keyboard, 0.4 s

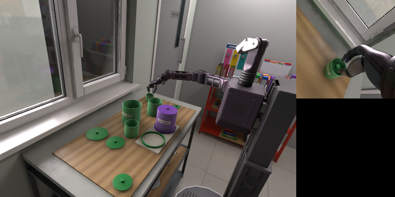R 76 568 1311, -10 99 5, -95 -11 28, 26, tips 13 20 105, 21 57 106, 5 61 106, -9 34 50, -19 34 45. Base. Camera 667, 4 43 90, 100 -9 0

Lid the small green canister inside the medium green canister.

> d78 r7 s28 k1 e11 x2 index -1 0 0 middle 0 -1 0 ring 0 0 1 little 0 0 2
